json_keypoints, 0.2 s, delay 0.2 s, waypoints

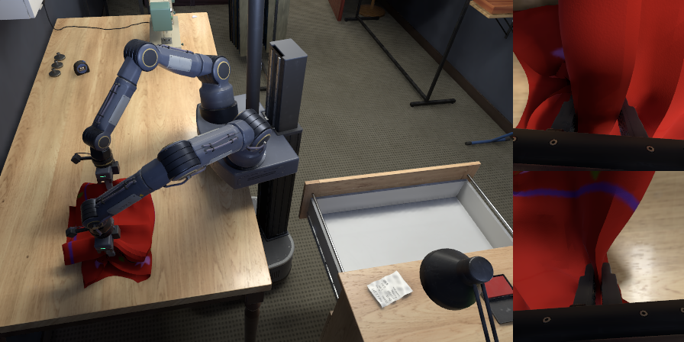R 549 71 897, 2 11 -99, -21 -97 -11, 7. L 590 279 844, -3 -16 -99, -20 -96 17, 42. Base. Camera 473 1145 1980, -30 -64 -71, -92 39 4
{"right": {"points": [546.3, 58.1, 1016.3, 551.7, 84.1, 898.5, 546.1, 58.0, 895.6]}, "left": {"points": [594.3, 298.9, 962.1, 583.9, 249.1, 849.0, 596.5, 309.2, 838.6]}, "base": [0.0, 0.0, 0.000]}

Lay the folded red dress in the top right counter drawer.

{"right": {"points": [545.4, 56.6, 1016.3, 551.4, 82.5, 898.6, 546.2, 58.2, 895.6]}, "left": {"points": [597.3, 315.3, 968.8, 582.9, 246.2, 859.1, 603.5, 345.0, 841.9]}, "base": [0.1, 0.1, 0.001]}
